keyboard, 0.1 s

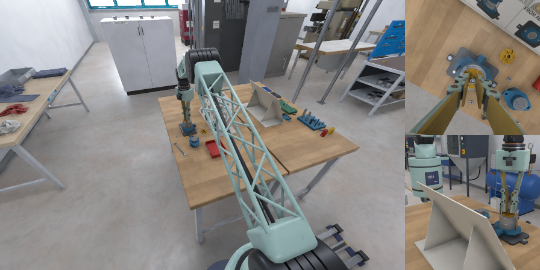R -128 722 1040, 1 100 0, 69 0 -72, 17. Camera 858, 0 66 75, 100 0 0

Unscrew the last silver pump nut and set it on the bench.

> e9
